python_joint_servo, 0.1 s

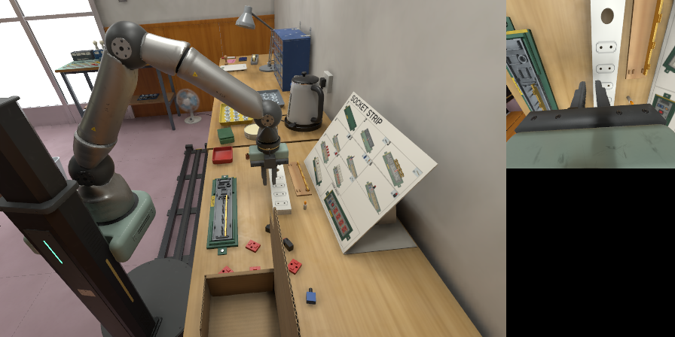R joints 74 28 -8 99 5 53 -95, 130 -515 64, 0 0 -100, 20 -98 0, 17. Torso joints 367. Base. Camera -508 -584 575, 80 15 -58, 14 -99 -6
arm.servo_j([1.297, 0.496, -0.133, 1.723, 0.080, 0.929, -1.665])
arm.gripper.move(0.017)
torso.move(0.367)
base.move(0.000, 0.000, 0.000)

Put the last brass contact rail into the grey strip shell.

arm.servo_j([1.263, 0.587, -0.124, 1.566, 0.085, 0.990, -1.616])
